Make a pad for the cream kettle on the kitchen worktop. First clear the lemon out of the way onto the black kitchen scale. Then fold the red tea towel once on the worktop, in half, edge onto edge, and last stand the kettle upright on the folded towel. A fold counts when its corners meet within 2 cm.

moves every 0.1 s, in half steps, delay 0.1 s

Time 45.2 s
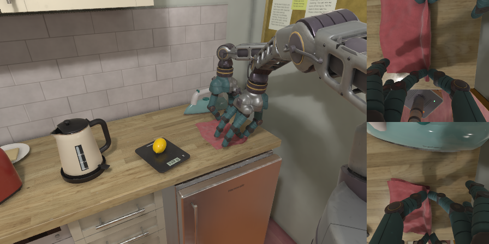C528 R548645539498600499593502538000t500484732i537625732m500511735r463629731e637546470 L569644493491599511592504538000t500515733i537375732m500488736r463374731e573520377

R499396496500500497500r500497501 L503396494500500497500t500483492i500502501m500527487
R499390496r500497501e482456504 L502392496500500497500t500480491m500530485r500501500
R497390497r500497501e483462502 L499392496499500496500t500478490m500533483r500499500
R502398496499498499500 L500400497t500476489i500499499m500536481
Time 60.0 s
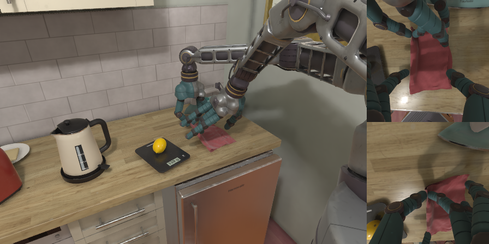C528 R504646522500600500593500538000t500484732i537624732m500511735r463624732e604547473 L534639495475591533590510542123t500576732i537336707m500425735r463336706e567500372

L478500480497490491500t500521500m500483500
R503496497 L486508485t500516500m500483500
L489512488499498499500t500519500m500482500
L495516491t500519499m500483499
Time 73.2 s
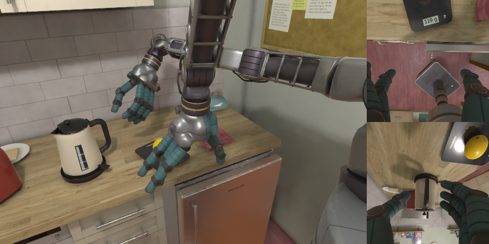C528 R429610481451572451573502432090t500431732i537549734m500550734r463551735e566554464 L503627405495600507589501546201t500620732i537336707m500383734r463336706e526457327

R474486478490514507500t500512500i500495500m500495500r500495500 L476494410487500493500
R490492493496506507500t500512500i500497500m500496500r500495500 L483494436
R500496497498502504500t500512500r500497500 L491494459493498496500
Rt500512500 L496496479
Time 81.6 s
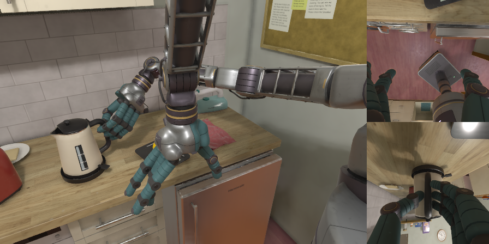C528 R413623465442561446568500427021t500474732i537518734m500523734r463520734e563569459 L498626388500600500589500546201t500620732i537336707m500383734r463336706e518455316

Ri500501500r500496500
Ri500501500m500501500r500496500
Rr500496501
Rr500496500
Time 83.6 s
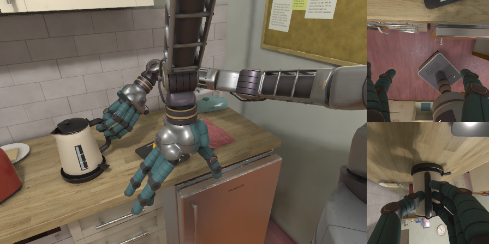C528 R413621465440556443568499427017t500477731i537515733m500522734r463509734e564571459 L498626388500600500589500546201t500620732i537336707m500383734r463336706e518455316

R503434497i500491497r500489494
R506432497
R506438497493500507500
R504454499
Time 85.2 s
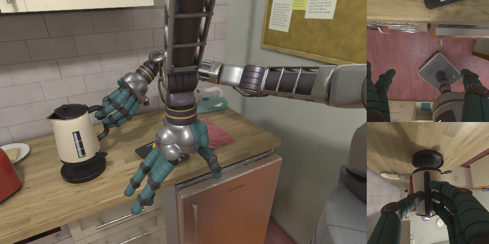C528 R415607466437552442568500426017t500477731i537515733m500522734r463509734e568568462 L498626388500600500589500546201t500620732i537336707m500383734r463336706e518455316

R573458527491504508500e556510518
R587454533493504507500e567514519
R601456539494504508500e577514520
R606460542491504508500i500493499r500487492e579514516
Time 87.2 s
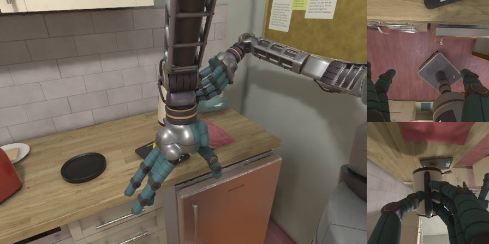C528 R516597510428552454553500415017t500477731i537515733m500522734r463509734e647568463 L498626388500600500589500546201t500620732i537336707m500383734r463336706e518455316

R606508542493504507500e523514486
R601516539493504507500i500495500r500485492e516518488
R591526535494504508500e513520488
R584534533494504508500e509518489
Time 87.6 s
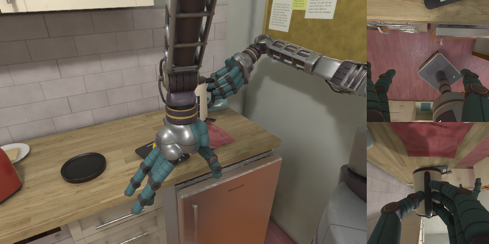C528 R536601519426551456551499414017t500477731i537515733m500522734r463508733e655568460 L498626388500600500589500546201t500620732i537336707m500383734r463336706e518455316

R578540530496504507500e505520490
R574544529496504507500e499524490
R562546521496504507500e492528494
R548544515e487526495
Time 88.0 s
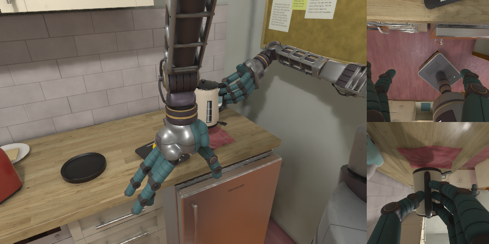C528 R551610526425551459548500412017t500477731i537515733m500522734r463508733e659570458 L498626388500600500589500546201t500620732i537336707m500383734r463336706e518455316

R528542506496502507500e482526498
R514538500e479526498
R504530496497500503500e480520499
R502522496500500500500e484512501
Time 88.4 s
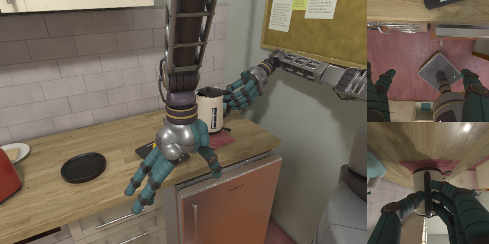C528 R556620528424551460547499412017t500477731i537515733m500522734r463508733e659573457 L498626388500600500589500546201t500620732i537336707m500383734r463336706e518455316

R502514496502500496500e490502501
R502502496504500493500t500520491i500489497r500492496e494494503
R503498494503500494500e494498503
R503494497501500499500e491500503
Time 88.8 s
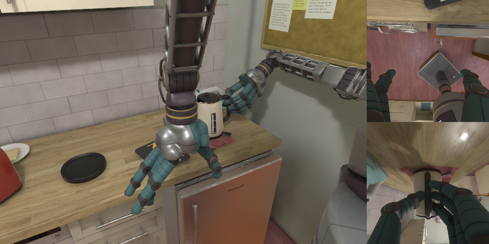C528 R556625528429559462547499412017t500477731i537516734m500522734r463507733e660573457 L498626388500600500589500546201t500620732i537336707m500383734r463336706e518455316

Re491506503
Re487504504
Ri500488496r500494498e489508503
hold
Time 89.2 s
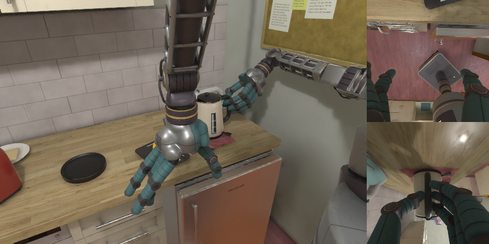C528 R556625528429560462547499412017t500477731i537516734m500522734r463507733e660572457 L498626388500600500589500546201t500620732i537336707m500383734r463336706e518455316

hold
R502496496
R502498496
R503498497
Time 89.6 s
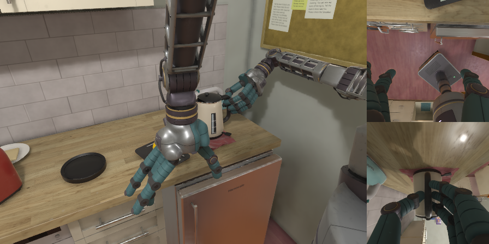C528 R556626528429560462547499412017t500477731i537516734m500522734r463507733e660572457 L498626388500600500589500546201t500620732i537336707m500383734r463336706e518455316

hold
hold
hold
R503490497494500506500
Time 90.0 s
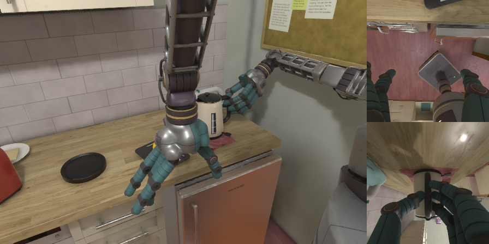C528 R556626528429559462547499412017t500477731i537516734m500522734r463507733e659573457 L498626388500600500589500546201t500620732i537336707m500383734r463336706e518455316

hold
hold
hold
hold
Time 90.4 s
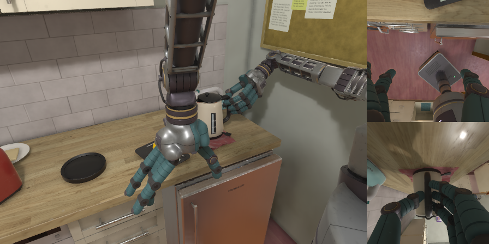C528 R556626528428557460547497412017t500477731i537515734m500522734r463508734e658573458 L498626388500600500589500546201t500620732i537336707m500383734r463336706e518455316

R503490497494500506500
R503490497
R503490497497500506500
hold
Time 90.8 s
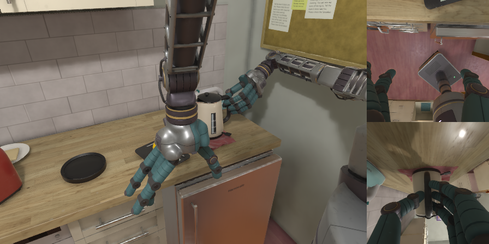C528 R556626528428556459547495412017t500477731i537515733m500522734r463508734e657573458 L498626388500600500589500546201t500620732i537336707m500383734r463336706e518455316

hold
hold
hold
R503490497494500506500
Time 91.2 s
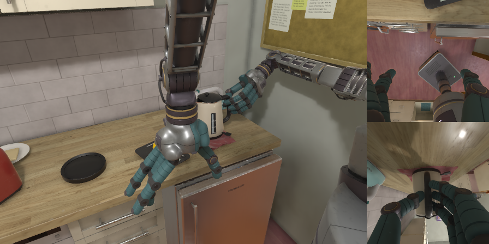C528 R556626528428557459547496412017t500477731i537515733m500522734r463508734e657573458 L498626388500600500589500546201t500620732i537336707m500383734r463336706e518455316

hold
R503490497497500506500
hold
R502494496504500499500t500518493i500489496m500491497r500492496
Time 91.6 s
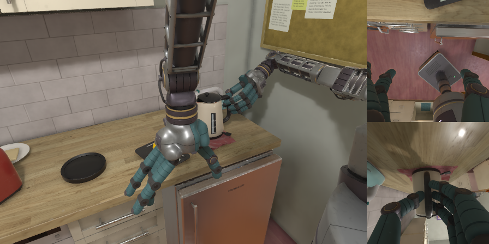C528 R556626528428556458547495412017t500477731i537515733m500522734r463509734e657573458 L498626388500600500589500546201t500620732i537336707m500383734r463336706e518455316

Rt500508497i500495498m500496498r500496498
Rt500499500i500499500m500501500r500501500
Rt500499500i500501500r500502501
R503494497498500504500t500499500i500502500m500502500r500503501
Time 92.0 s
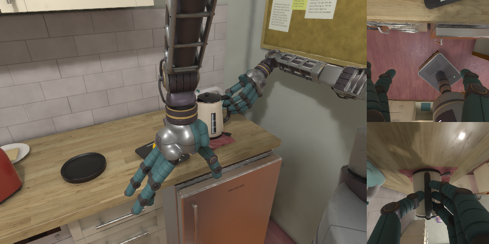C528 R556626528429558460547496412020t500475731i537516734m500523734r463509734e658572458 L498626388500600500589500546201t500620732i537336707m500383734r463336706e518455316

R502494496t500499500i500502500m500502500r500503500
Rt500497500i500504500m500504500r500504500
Rt500489500i500513500m500509500r500515499
Rt500487500i500516500m500509500r500518500
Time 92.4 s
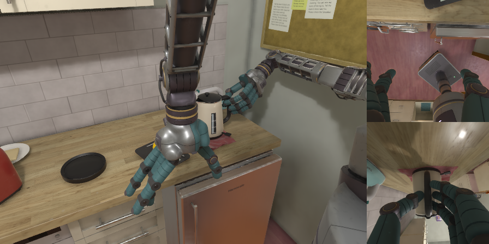C528 R556625528428557459547496412026t500473732i537519734m500526734r463514735e657573458 L498626388500600500589500546201t500620732i537336707m500383734r463336706e518455316

Rt500492500m500505500r500517500
Rt500498500i500505500m500501500
Rt500502500i500501501r500504500
Rt500502500
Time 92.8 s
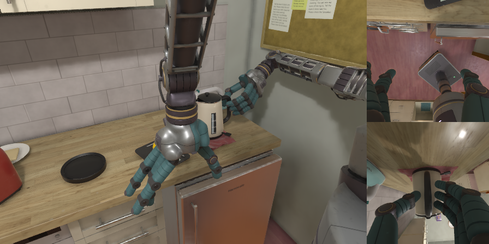C528 R556626528428557459547496412042t500463732i537533734m500533734r463532734e657573458 L498626388500600500589500546201t500620732i537336707m500383734r463336706e518455316

hold
hold
R504490502507500496500t500496500i500504500m500504500r500505500
R513484507513500493500t500490500i500509500m500510500r500510500
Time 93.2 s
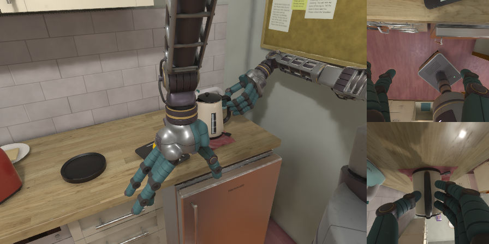C528 R556626528428557459547496412040t500465732i537533735m500533734r463533734e657573458 L498626388500600500589500546201t500620732i537336707m500383734r463336706e518455316

R529466516513500493500i500509500
R548454521
R556440524
R557432520500500497500
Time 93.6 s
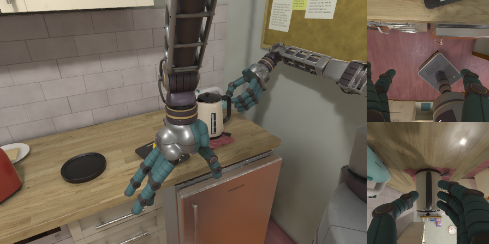C528 R563619532431562463547500412059t500455732i537542735m500542734r463542735e661567458 L498626387500600500589500546201t500620732i537336707m500383734r463336706e518455316

R553414513506498489500
R551400504512498481500
R544398497512498478500
R538410494510500479500
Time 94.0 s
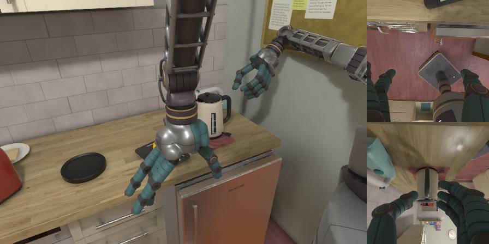C528 R574603535436570467547500412060t500455732i537543735m500543734r463542735e664555459 L498626388500600500589500546201t500620732i537336707m500383734r463336706e518455316

R526436495506500486500e503456500
R517460498503500492500e493478504
R509482497500498497500e487494507 Le501504507
Re487496507
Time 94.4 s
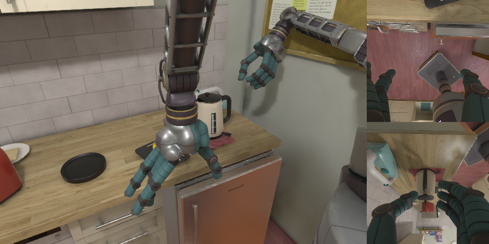C528 R579592535443577470546500411060t500455732i537543735m500543734r463542735e668543458 L498626387501600500589500546201t500620732i537336707m500383734r463336706e517455316

hold
hold
hold
hold
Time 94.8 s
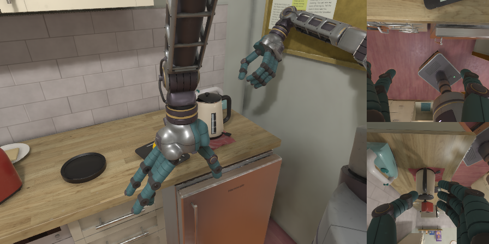C528 R579592535443577470547500412060t500455732i537543735m500543734r463542735e668542458 L498626388500600500589500546201t500620732i537336707m500383734r463336706e518455316

R500498497
R500498497
hold
hold
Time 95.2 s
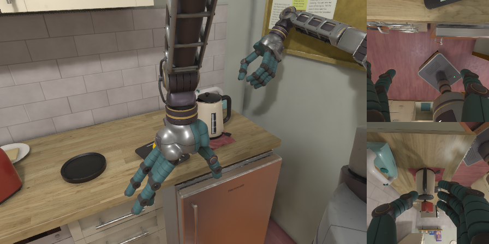C528 R579592535443577469547500412060t500455732i537543735m500543734r463542735e668543458 L498626388500600500589500546201t500620732i537336707m500383734r463336706e518455316

R502496496
hold
hold
hold
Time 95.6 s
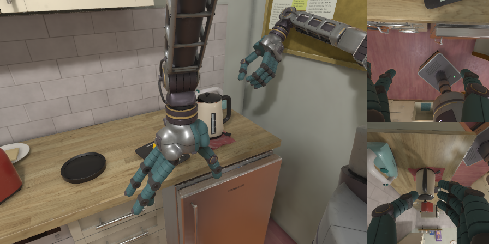C528 R579592535443577470547500412060t500455732i537543735m500543734r463542735e668543458 L498626388500600500589500546201t500620732i537336707m500383734r463336706e518455316

hold
hold
hold
hold
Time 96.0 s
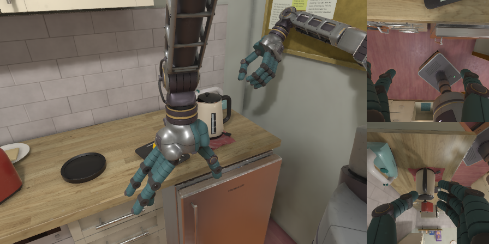C528 R579592535443577470547500412060t500455732i537543735m500543734r463542735e668543458 L498626388500600500589500546201t500620732i537336707m500383734r463336706e518455316

hold
hold
hold
hold
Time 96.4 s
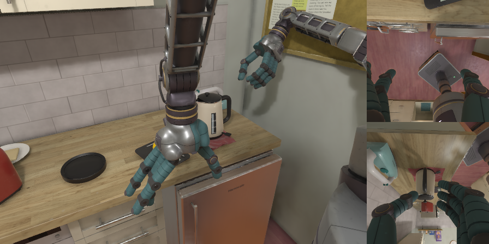C528 R579592535443577470547500412060t500455732i537543735m500543734r463542735e668543458 L498626388500600500589500546201t500620732i537336707m500383734r463336706e518455316

hold
hold
hold
hold
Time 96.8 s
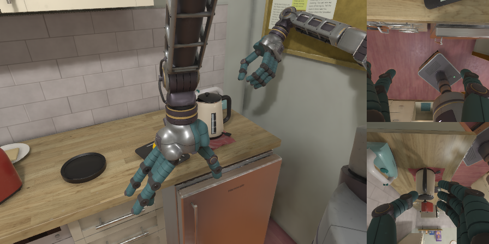C528 R579592535443577470547500412060t500455732i537543735m500543734r463542735e668543458 L498626388500600500589500546201t500620732i537336707m500383734r463336706e518455316

done
